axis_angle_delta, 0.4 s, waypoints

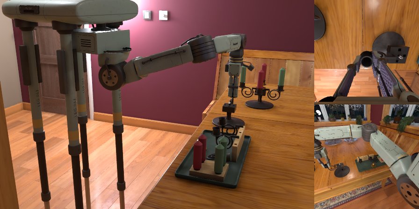R 549 489 902, 0 0 -100, 21 -98 0, 28. Base. Camera 1090 -987 1324, -53 79 -30, 83 56 0

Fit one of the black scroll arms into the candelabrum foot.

position: 0.0 0.0 -0.9; rotation: -0.41 0.47 -0.78 0.1; gripper: 1.4
base: 0.0 0.0 0.0
